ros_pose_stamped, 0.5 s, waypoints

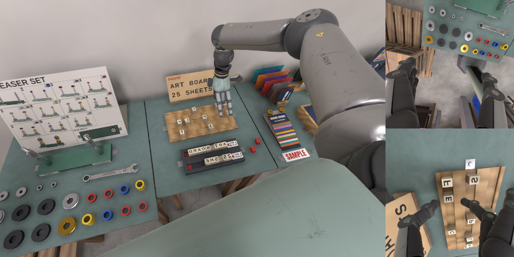R 608 -369 878, -8 1 -100, -98 16 8, 43, tips 0 -31 145, 23 102 129, 0 30 147, -23 102 129. L 347 444 1177, 0 0 -100, 0 -100 0, 126, tips 0 76 145, 23 -74 147, 0 -74 147, -23 -74 147. Base. Head -23 56. Camera 120 -27 1510, 51 -22 -83, -39 -92 0
right_pose: {position: {x: 0.6082, y: -0.3692, z: 0.8785}, orientation: {x: 0.646, y: -0.762, z: -0.029, w: 0.029}}
right_gripper: {position: 0.0434}
right_thumb: {thumb_x: 0.0000, thumb_y: -0.0314, thumb_z: 0.1448}
right_index: {index_x: 0.0230, index_y: 0.1024, index_z: 0.1291}
right_middle: {middle_x: 0.0000, middle_y: 0.0297, middle_z: 0.1466}
right_ring: {ring_x: -0.0230, ring_y: 0.1024, ring_z: 0.1291}
left_pose: {position: {x: 0.3471, y: 0.4438, z: 1.1768}, orientation: {x: 1.000, y: -0.001, z: -0.001, w: 0.001}}
left_gripper: {position: 0.1261}
left_thumb: {thumb_x: 0.0000, thumb_y: 0.0757, thumb_z: 0.1449}
left_index: {index_x: 0.0230, index_y: -0.0741, index_z: 0.1465}
left_middle: {middle_x: 0.0000, middle_y: -0.0741, middle_z: 0.1465}
left_ring: {ring_x: -0.0230, ring_y: -0.0741, ring_z: 0.1465}
base: {forward: 0.0000, left: 0.0000, turn_left: 0.000}
head: {pan: -0.402, tilt: 0.978}

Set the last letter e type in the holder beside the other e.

right_pose: {position: {x: 0.6079, y: -0.3692, z: 0.8557}, orientation: {x: 0.646, y: -0.762, z: -0.029, w: 0.029}}
right_gripper: {position: 0.0258}
right_thumb: {thumb_x: 0.0000, thumb_y: -0.0223, thumb_z: 0.1448}
right_index: {index_x: 0.0230, index_y: 0.1027, index_z: 0.1289}
right_middle: {middle_x: 0.0000, middle_y: 0.0202, middle_z: 0.1465}
right_ring: {ring_x: -0.0230, ring_y: 0.1017, ring_z: 0.1298}
left_pose: {position: {x: 0.3473, y: 0.4437, z: 1.1767}, orientation: {x: 1.000, y: -0.001, z: -0.001, w: 0.001}}
base: {forward: -0.0001, left: -0.0001, turn_left: 0.000}
head: {pan: -0.400, tilt: 0.977}
